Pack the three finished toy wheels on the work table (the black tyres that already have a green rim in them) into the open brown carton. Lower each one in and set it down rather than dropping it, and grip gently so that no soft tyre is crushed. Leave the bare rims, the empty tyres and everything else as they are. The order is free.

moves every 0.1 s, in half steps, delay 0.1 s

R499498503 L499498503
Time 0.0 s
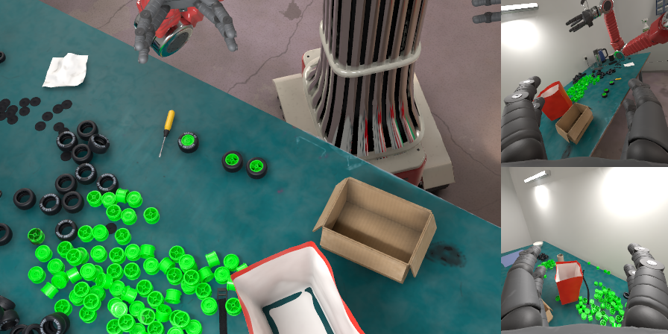C562 R461734432512507401401497488126t518426647i518574647m482574647r482426647e436808504 L598773464402507479484541590126t518574647i518426647m482426647r482574647e677827530

R496510509502502499500t500504500i500496500m500496500r500504500
R492532520506504499500t500507500i500493500m500493500r500507500
R487556532510506497500t500510500i500490500m500490500r500510500
R482574539514510497500t500510500i500490500m500490500r500510500
R478586543518514495500t500509500i500490500m500490500r500510500 L500496500
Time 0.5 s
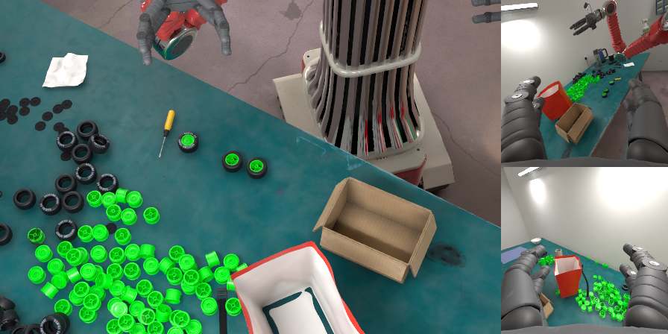C562 R459742437509512401400499491114t518435647i518565647m482565647r482435647e437813506 L598773464402507479484541590126t518574647i518426647m482426647r482574647e677827530

R479588545520514496500t500507500i500489500m500489500r500511500
R481590542522516495500t500505500i500489500m500489500r500511500e512550539
R480592540524516494500t500505500i500489500m500489500r500511500e492540566
R476592531525518496500t500506500i500489500m500489500r500511500e480530585
R467590522525518496500t500507500i500489500m500489500r500511500e489528574
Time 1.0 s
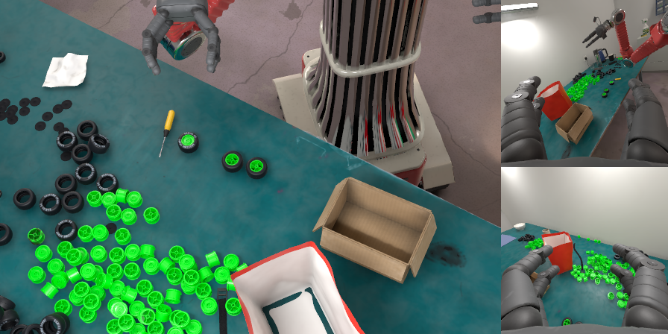C562 R453768448497530405400504505087t518446647i518549647m482549647r482451647e440828517 L598773464402507479484541590126t518574647i518426647m482426647r482574647e677827529

R463594515527518495500t500508500i500496500m500496500r500504500e494526571
R464598512528518492500t500509500i500496500m500496500r500504500e498524569
R469598514528520494500t500509500e504524559
R474598518527520495500t500501500i500492499m500492499r500508499e509524552
R482598521526520493500t500512498i500476495m500476495r500523495e500514564
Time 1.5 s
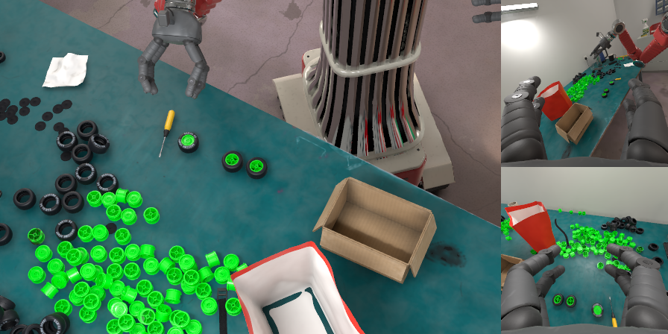C562 R444794452483552416403506523066t518458647i518541647m482541647r482459647e439835535 L598773464402507479484541590126t518574647i518426647m482426647r482574647e677827530

R485600524526518493500t500502500i500500499m500500499r500500499e501512565
R489598526524518494500i500506501m500506501r500494501e512518553
R494602528524518494500e523524547
R501602531524516494500
R503600535522514495500i500502500m500502500
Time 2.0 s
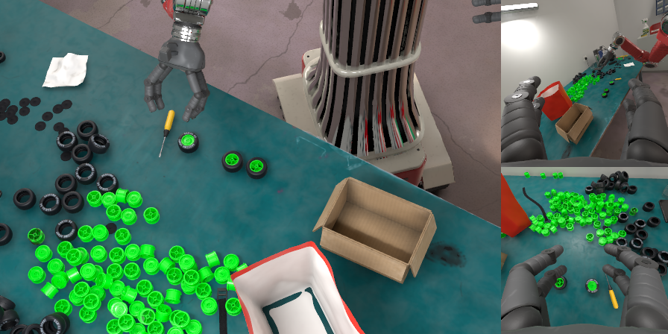C562 R441822459474570433408504540061t518461647i518538647m482538647r482461647e442841550 L598773464402507479484541590126t518574647i518426647m482426647r482574647e677827529

R506600537519514497500
R508596536516512496500e533520557
R505576527512508498500
R499554516508506498500
R499530507506504499500
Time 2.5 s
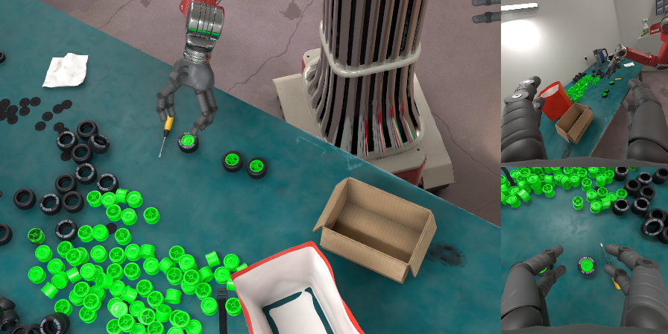C562 R442846467470580447413500550063t518461647i518540647m482540647r482461647e450847564 L598773464402507479484541590126t518574647i518426647m482426647r482574647e677827529

R499512503
R498500501500500500500
hold
hold
R499514498
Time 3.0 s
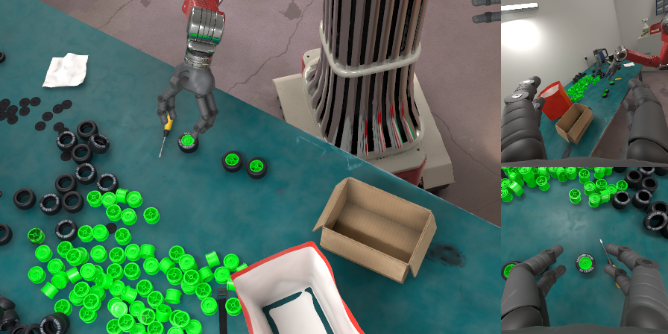C562 R442849468470581449414500551063t518461647i518540647m482540647r482461647e452847566 L598773464402507479484541590126t518574647i518426647m482426647r482574647e677827530

R494538494
R493554490e517506520
R492556489t500501500r500501500e515504519
R494550492t500504500i500496500m500496500r500504500
R495540496t500505500i500495500m500495500r500505500
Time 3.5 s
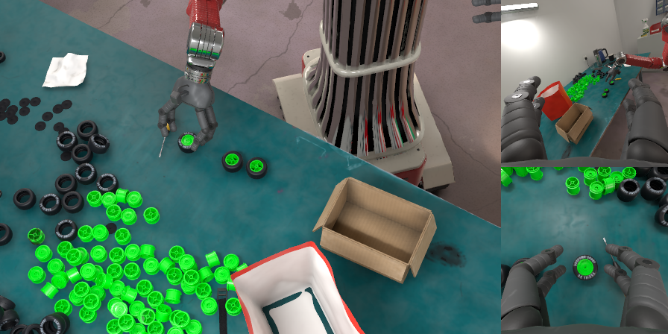C562 R440861466470581449414500551062t518461647i518540647m482540647r482461647e455849569 L598773464402507479484541590126t518574647i518426647m482426647r482574647e677827530

R499522498t500505500i500495500m500495500r500505500
R500508500t500505500i500495500m500495500r500505500
Rt500503499r500504499
Rt500503499i500496499m500496499r500504499
Ri500499500m500499500r500501500
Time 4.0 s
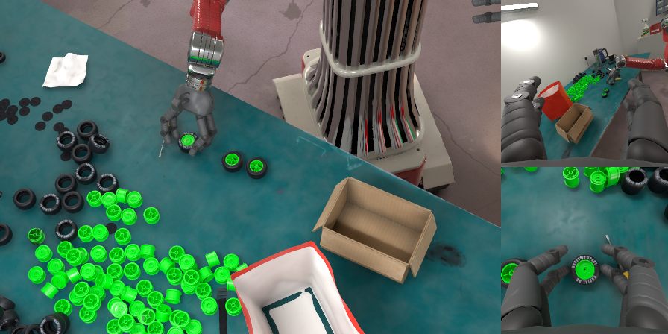C562 R440866465470581449414500551049t518468647i518533647m482533647r482468646e457850571 L598773464402507479484541590126t518574647i518426647m482426647r482574647e677827530

Rt500500501m500499500
Rt500499500m500499500
Rt500499500
hold
R498496501
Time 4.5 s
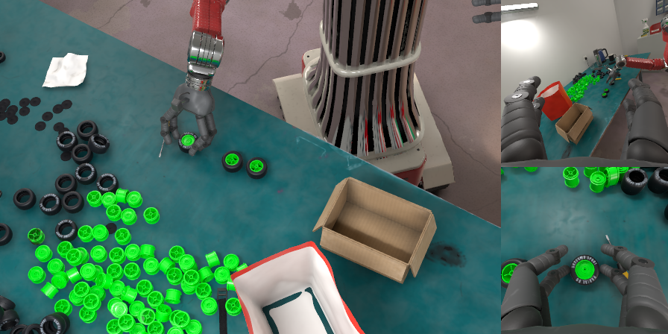C562 R440866465470581449414500551048t518468646i518533647m482533647r482467647e457850571 L598773464402507479484541590126t518574647i518426647m482426647r482574647e677827530

hold
R501496502
hold
hold
Rr500501500
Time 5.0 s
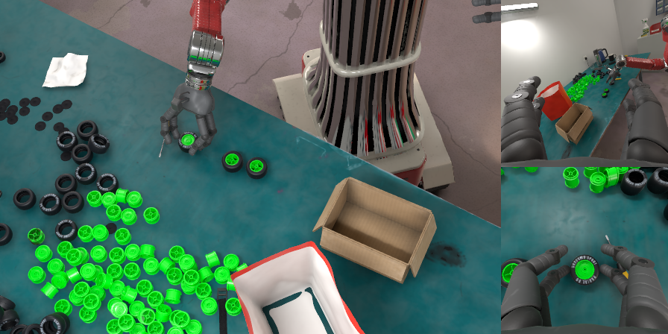C562 R440865465470581449414500551048t518468646i518533647m482533647r482467647e457850571 L598773464402507479484541590126t518574647i518426647m482426647r482574647e677827530

Rm500498500
R498490501
R498474501
R502454499500498500500r500502499
R509434495500494500500e470486468
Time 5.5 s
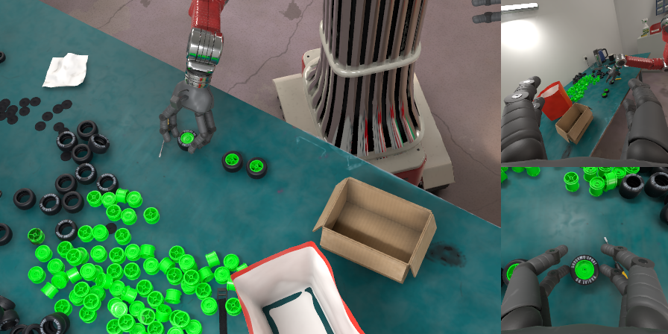C562 R440862465470581449414500550048t518468646i518533647m482532647r482467647e457849570 L598773464402507479484541590126t518574647i518426647m482426647r482574647e677827530

R522422486500492500500e461482453
R544420472500488500500e463484429
R566428458500486500500r500502500e469486412
R581444448500484500500m500498500e478486403
R585460443500484500500e490486404
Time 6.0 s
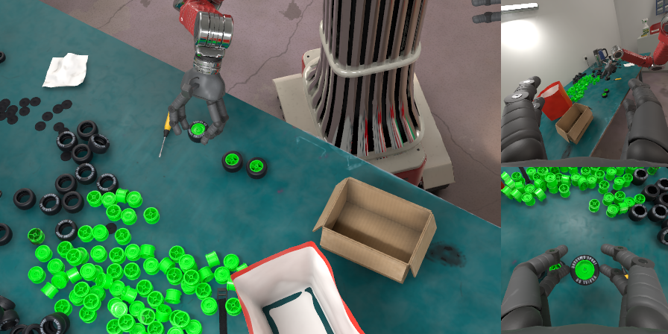C562 R451843458475580446409500542048t518468646i518533647m482532647r482468646e448846555 L598773464402507479484541590126t518574647i518426647m482426647r482574647e677827530

R589466442499484498500e496484403
R592468442499484498500r500502500e485468404
R595470441499482498500e490462404
R592474442499482498500e511474406
R594474442499482498500m500498499
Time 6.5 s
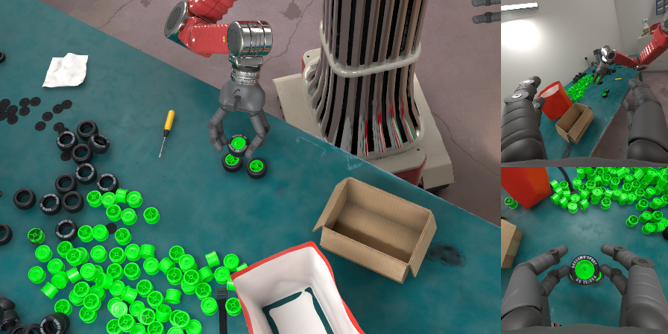C562 R475836442483580443404500528048t518468646i518532647m482532647r482468647e445839529 L598773464402507479484541590126t518574647i518426647m482426647r482574647e677827530

R595478441499482498500
R596480438499482498500r500502500
R595482441499482498500
R597484440499482498500m500498500
R597488440497482499500
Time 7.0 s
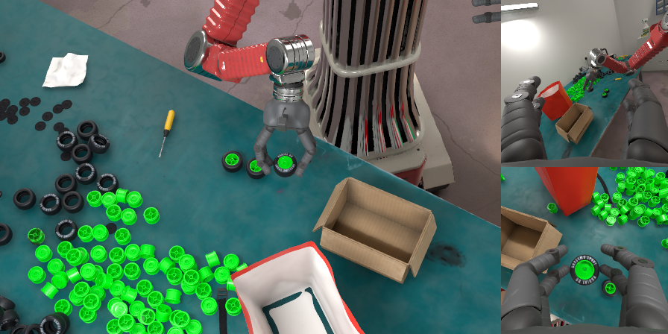C562 R500831426492581441401500513048t518468646i518532647m482532646r482468647e458837505 L598773464402507479484541590126t518574647i518426647m482426647r482574647e677827530

R595492441497482499500e561488445
R594494442499484498500e561484449
R595496441499484498500e567484451
R594500442499486498500e568486457
R590502443497488499500e567484460
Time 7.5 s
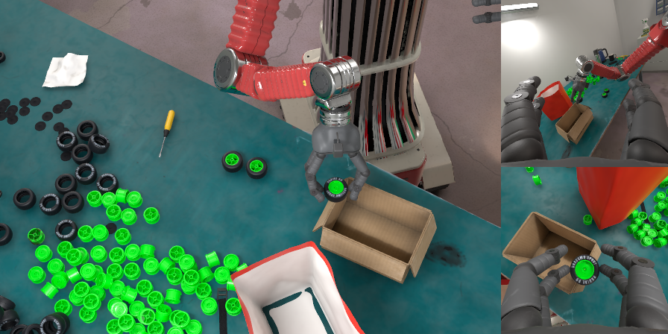C562 R526830410501580441400500499048t518468646i518532647m482532647r482468647e476833489 L598773464402507479484541590126t518574647i518426647m482426647r482574647e677827530

R579500452497490499500m500497500
R560500464
R536498479499496498500r500503500
R516498492
hold
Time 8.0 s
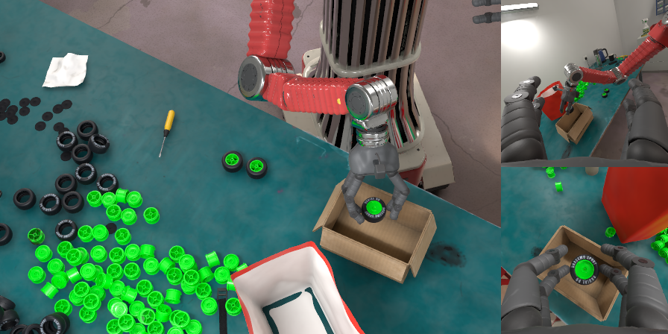C562 R542830399505580440400500492048t518468646i518532647m482532647r482468647e490829482 L598773464402507479484541590126t518574647i518426647m482426647r482574647e677827530

R499498503
Rr500503499
hold
Rm500498499
hold
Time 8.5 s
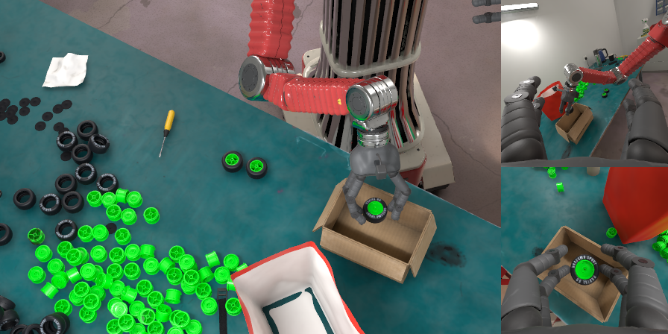C562 R542830400505580440400500492048t518468646i518532647m482532647r482468647e490829482 L598773464402507479484541590126t518574647i518426647m482426647r482574647e677827530

hold
hold
hold
Rr500502500
Rm500497500
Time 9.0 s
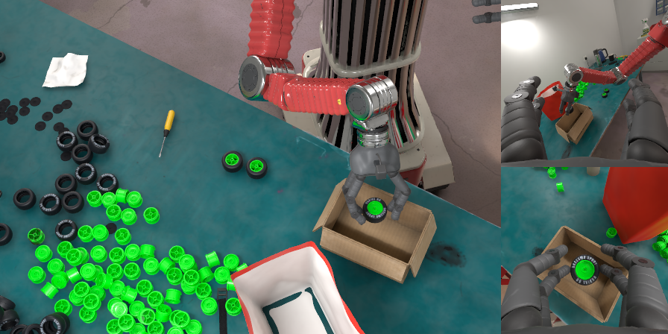C562 R542831400505580440400500492048t518468646i518532647m482532646r482469646e490829482 L598773464402507479484541590126t518574647i518426647m482426647r482574647e677827530

hold
hold
hold
hold
Rr500502499
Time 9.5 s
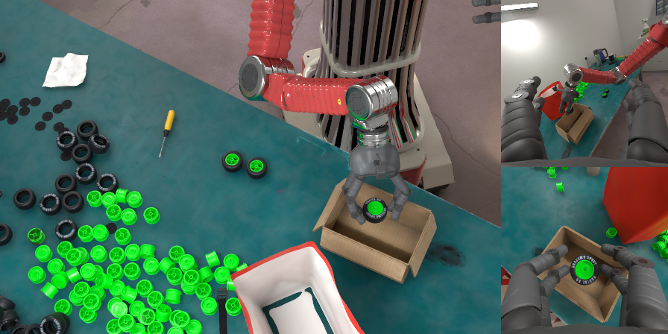C562 R542831400505580440400500492048t518468646i518532647m482532647r482468647e490829482 L598773464402507479484541590126t518574647i518426647m482426647r482574647e677827530

hold
hold
hold
hold
hold
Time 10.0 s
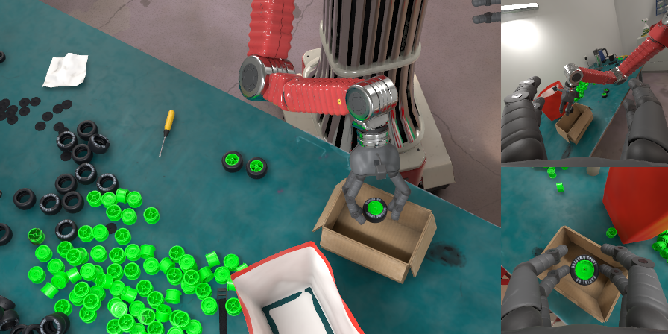C562 R542831400505580440400500492048t518468646i518532647m482532647r482468646e490829482 L598773464402507479484541590126t518574647i518426647m482426647r482574647e677827530

hold
hold
hold
Rr500503500
hold
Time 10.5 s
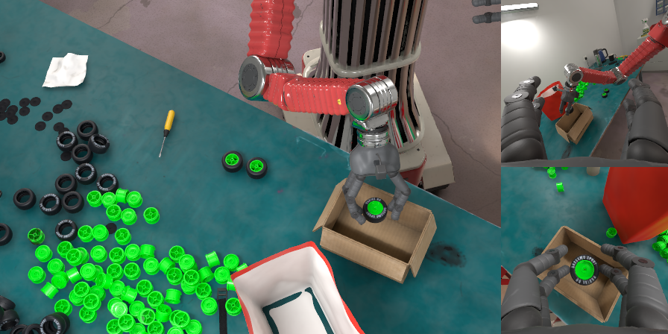C562 R542831400505580440400500492048t518468646i518532647m482532647r482468646e490829482 L598773464402507479484541590126t518574647i518426647m482426647r482574647e677827530

hold
hold
hold
hold
Rr500502500
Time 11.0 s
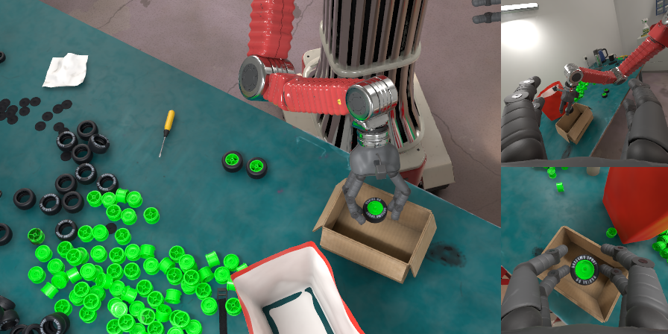C562 R542831400505580440400500492048t518468646i518532647m482532647r482468646e490829482 L598773464402507479484541590126t518574647i518426647m482426647r482574647e677827530

Rm500498500
hold
Rr500503500
hold
hold
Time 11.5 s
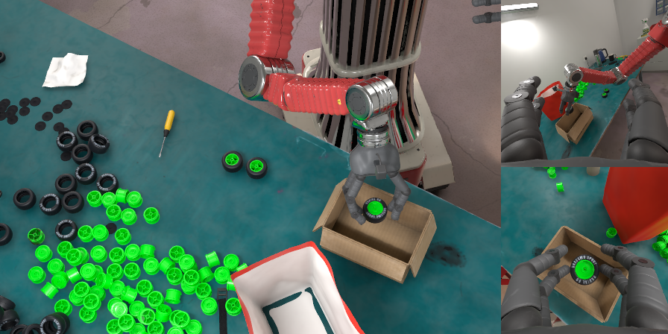C562 R542831400505580440400500492048t518468646i518532647m482532647r482468647e490829482 L598773464402507479484541590126t518574647i518426647m482426647r482574647e677827530

hold
hold
hold
Rm500497499
hold
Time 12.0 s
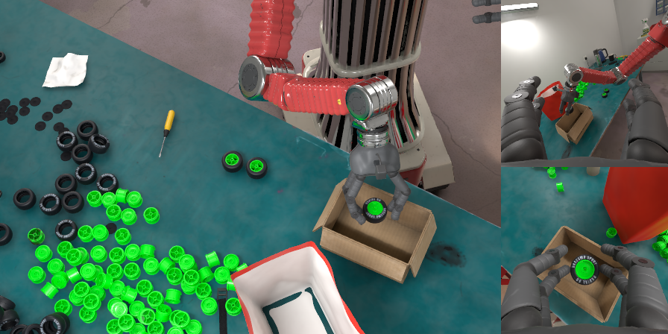C562 R542831400505580440400500492048t518468646i518532647m482532647r482468647e490829482 L598773464402507479484541590126t518574647i518426647m482426647r482574647e677827530

hold
hold
hold
hold
hold
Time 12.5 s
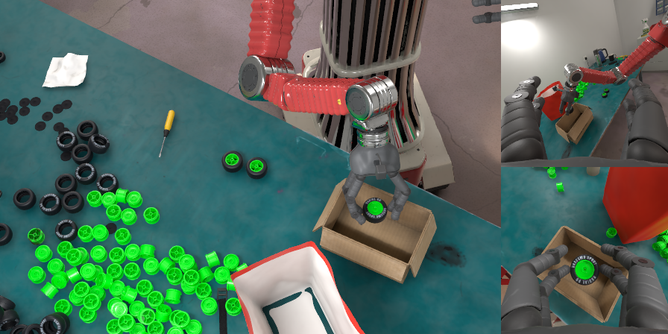C562 R542831400505580440400500492048t518468646i518532647m482532646r482468647e490829482 L598773464402507479484541590126t518574647i518426647m482426647r482574647e677827530

hold
Rr500502499
R501502502504502503500m500498500
R505514504512506505500
R509526504522512507500
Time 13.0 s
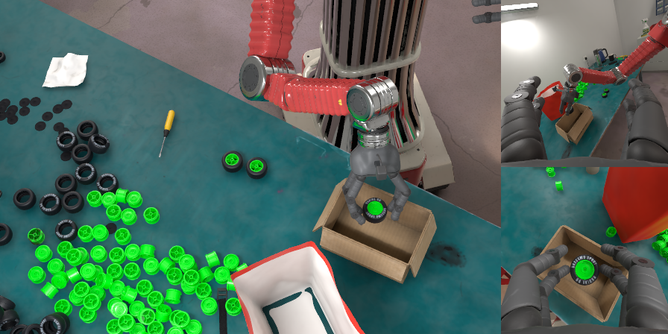C562 R542831400503581442400499493048t518468646i518532647m482532646r482468646e490829481 L598773464402507479484541590126t518574647i518426647m482426647r482574647e677827530

R508528502525514509500
R506526503526514511500
R506524503525514509500
R507526505527514508500
R507524505523512508500
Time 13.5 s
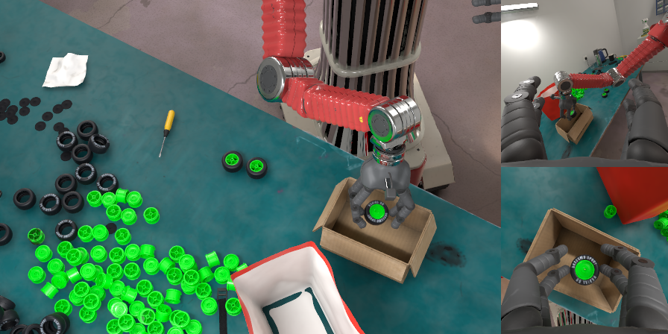C562 R544840401490592462400492505048t518468646i518532647m482532647r482468646e500825477 L598773464402507479484541590126t518574647i518426647m482426647r482574647e677827530

R506522506517508507500
R503510505509504504500
hold
hold
R500496500
hold
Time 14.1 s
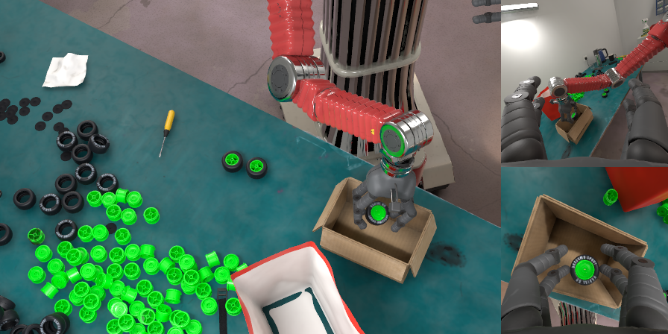C562 R545844402485595473401486509048t518468646i518532647m482532647r482468646e506821475 L598773464402507479484541590126t518574647i518426647m482426647r482574647e677827530

Rr500502500
hold
R496502505504502500500m500497500
R489516510514508504500
R486528512520512508500 L499498503
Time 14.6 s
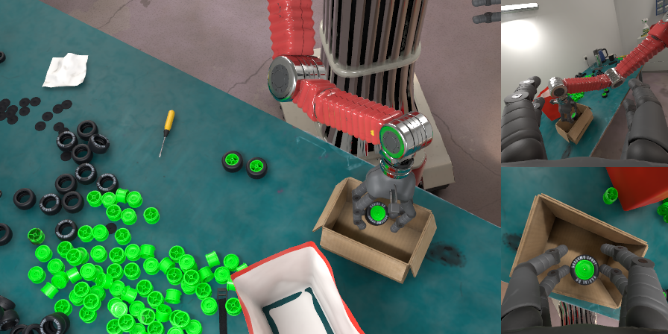C562 R544845402484596475401486509048t518468646i518532647m482532647r482468647e506821475 L598773464402507479484541590126t518574647i518426647m482426647r482574647e677827530

R487532514525514509500r500503500e509474486
R484532513528514510500e500460479
R480534513528514510500m500498499e505458479
R484538513523512508500e512474489
R491540509514508504500
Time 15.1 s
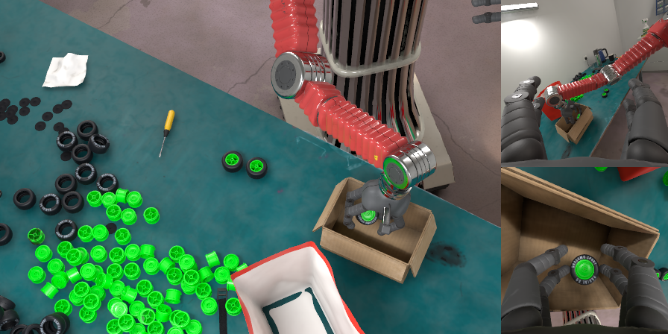C562 R540855406474597501405474517048t518468646i518532647m482532647r482468647e509814472 L598773464402507479484541590126t518574647i518426647m482426647r482574647e677827530

R495540507
R496530505
R497520504
R499516503
R501512502t500497500i500503500m500502500r500499500
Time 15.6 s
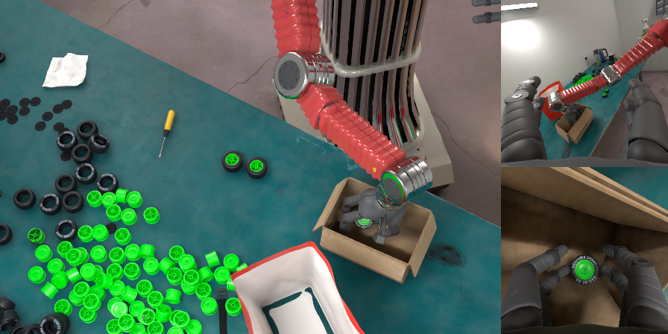C562 R539863407473596506406472518048t518468646i518532647m482532646r482468647e510815472 L598773464402507479484541590126t518574647i518426647m482426647r482574647e677827530

R500504500t500496500i500504500m500503500r500497500
Rm500503500
Ri500502500m500503500r500497500
Rr500498500
hold
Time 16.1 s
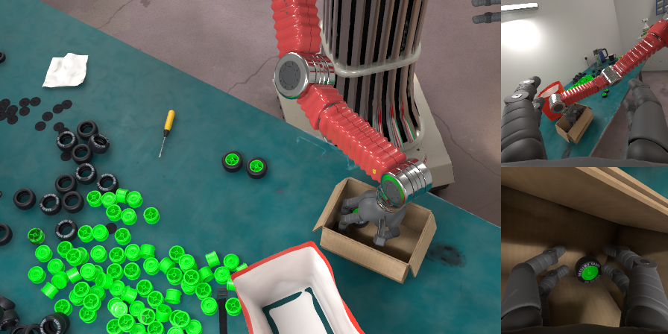C562 R539865407473596506406472518055t518464646i518536647m482535646r482465647e510816473 L598773464402507479484541590126t518574647i518426647m482426647r482574647e677827530

Rr500499500
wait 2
R501476502
R501452502
R500428500494498497500e473478487
R499420503488494495500e446468483
R498420505480488492500e432478491
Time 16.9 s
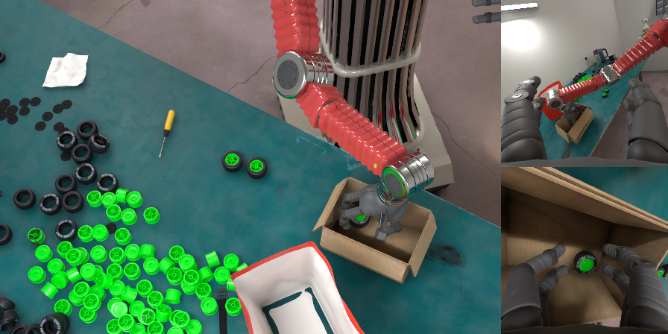C562 R539857407474596504405474518056t518464646i518536647m482536646r482464647e508813471 L598773464402507479484541590126t518574647i518426647m482426647r482574647e677827530

R497426508472484490500e433498502
R494434514468482487500
R485438519468482487500t500498500i500502500m500502500r500498500
R465444528475484491500t500496500i500504500m500504500r500496500e409498516
R445450541482482491500e386478520
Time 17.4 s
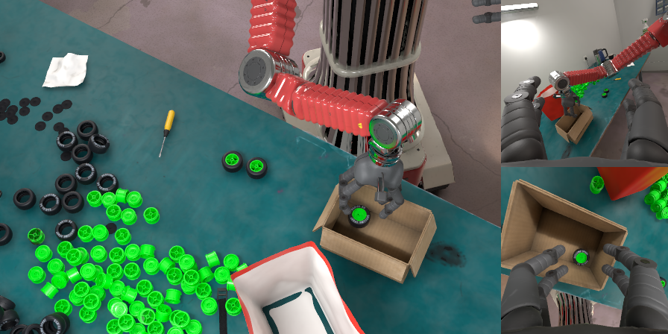C562 R538838409484596477401486509056t518464646i518536647m482536646r482464647e490813472 L598773464402507479484541590126t518574647i518426647m482426647r482574647e677827530

R424468554489482492500e372480536
R409484564492480493500e367492557
R404496567492478493500
R400496568492476493500
R402496568494476492500
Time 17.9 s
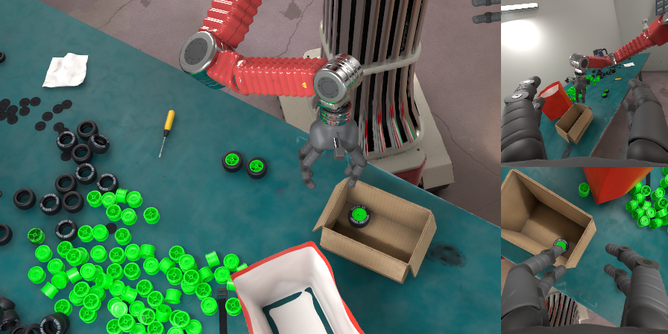C562 R518831422496592462401493493063t518460646i518540647m482540646r482461647e457810484 L598773464402507479484541590126t518574647i518426647m482426647r482574647e677827530

R405498564492476493500
R417502557493478495500
R430504548494482494500
R437508543494482494500
R445514538493480495500
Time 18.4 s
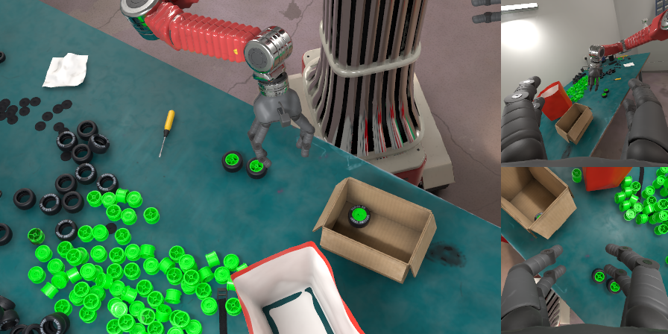C562 R496832437510589456404497473063t518460646i518540647m482540646r482461647e427798512 L598773464402507479484541590126t518574647i518426647m482426647r482574647e677827530

R450520538493478495500e457344586
R453524536492478493500e480356574
R457540530491478491500e492398558
R464564526488474490500
R479572516489476492500
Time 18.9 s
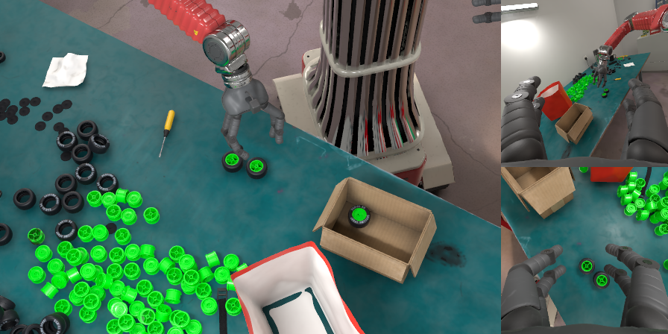C562 R484839446523585452410499455063t518460646i518540647m482540646r482461647e418764533 L598773464402507479484541590126t518574647i518426647m482426647r482574647e677827530

R497560506493482495500
R506536499496490497500
hold
hold
R500500500
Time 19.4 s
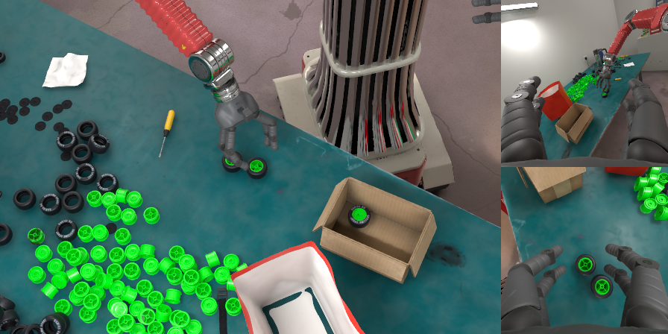C562 R482852448533581451417500444063t518460646i518540647m482540646r482461647e418764533 L598773464402507479484541590126t518574647i518426647m482426647r482574647e677827530

R503520496
R503540494
R503548494
R504546495t500502500i500498500m500498500r500502500
R504538495t500505500i500495500m500495500r500505500
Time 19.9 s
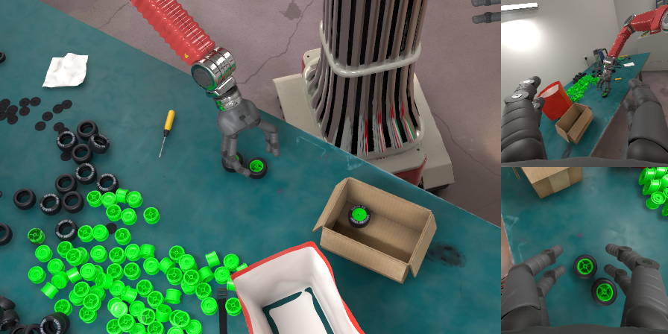C562 R483859447533581451417500444063t518460646i518540647m482540646r482461647e417770531 L598773464402507479484541590126t518574647i518426647m482426647r482574647e677827530

R503528496
R502516499t500505500i500495500m500495500r500505500
Rt500501500i500499500m500499500r500501500
Rt500502500i500496500m500496500r500504500
R498496501i500499500m500499500r500502500
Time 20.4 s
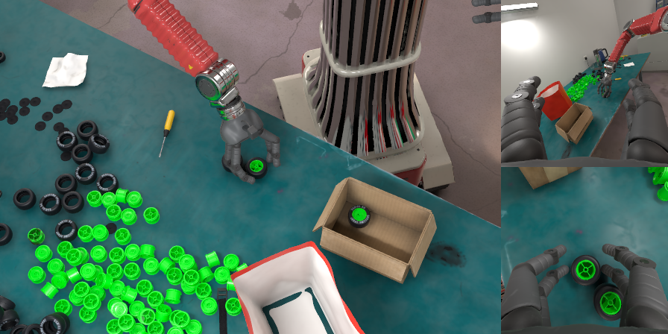C562 R483866446533581451417500444052t518466646i518535647m482535646r482466647e418776529 L598773464402507479484541590126t518574647i518426647m482426647r482574647e677827530

Ri500498500m500498500
Rt500503500i500496499m500497500r500504499
Rt500501500i500499500m500499500r500501500
Rt500502500i500496500m500496500r500504500
R500492500t500499500i500501500m500498500r500500501
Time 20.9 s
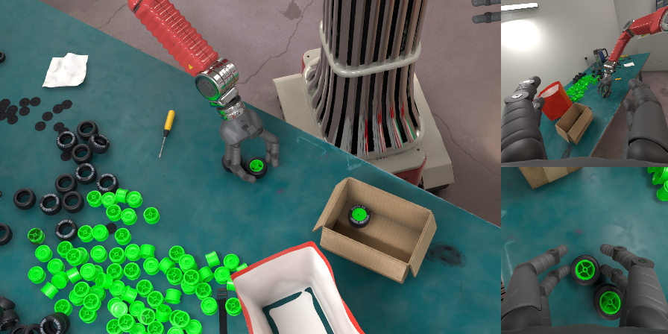C562 R483866446533581451417500444047t518468646i518531646m482533646r482468647e418776529 L598773464402507479484541590126t518574647i518426647m482426647r482574647e677827530

R500476500t500499500r500501500
R500458500499502498500t500499500r500500499
R504438500499504498500i500501500r500501499
R510424493500508500500
R525414482500512500500m500498500
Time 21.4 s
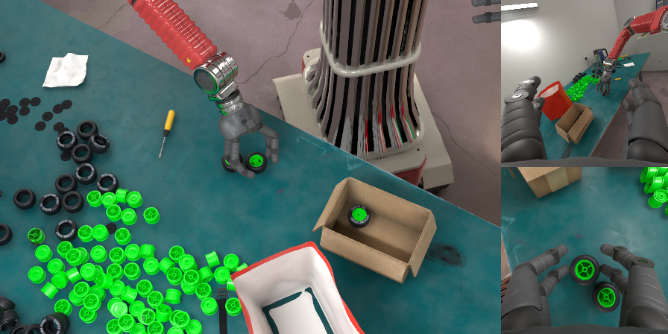C562 R483858446533580450416500445048t518468646i518532646m482533647r482467647e418771530 L598773464402507479484541590126t518574647i518426647m482426647r482574647e677827530

R540414470500514500500
R559426458500516500500r500502500
R570442449500518500500
R578454443500520500500m500498500
R577462441500520500500
